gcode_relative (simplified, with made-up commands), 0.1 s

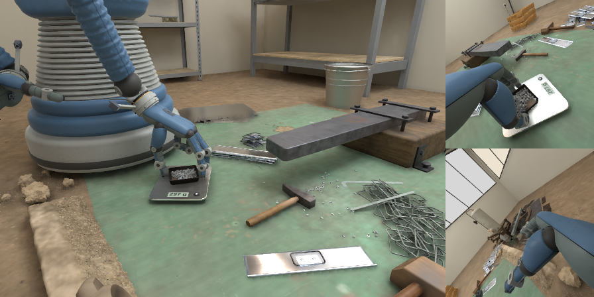R 404 52 286, 21 95 -25, 97 -22 -4, 154, tips 26 -17 196, 37 167 199, 7 168 200, -22 168 194. L 236 408 45, 10 6 -99, 18 -98 -4, 94, tips 27 -26 197, 41 -151 200, 11 -142 200, -19 -69 90. Camera 987 742 450, -90 -22 -38, -23 97 -2

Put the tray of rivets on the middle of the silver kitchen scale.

T2 G91 G1 X0.0 Y0.0 Z0.0 A0.0 B0.0 C0.0 S91.2
T2 M100 (thumb) -0.5 3.5 0.0
T2 M100 (index) 0.1 -2.1 -0.4
T2 M100 (middle) 0.1 -3.5 0.2
